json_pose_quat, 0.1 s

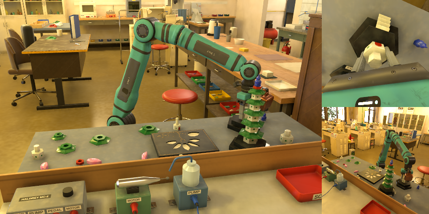R 386 641 64, 0 0 -100, -63 77 0, 52. Camera 1660 184 619, -93 3 -37, 4 100 0
{"arm": {"position": [0.386, 0.641, 0.064], "rotation": [0.001, 0.336, -0.942, 0.001], "gripper": 0.052}}

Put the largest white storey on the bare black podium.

{"arm": {"position": [0.386, 0.642, 0.060], "gripper": 0.040}}
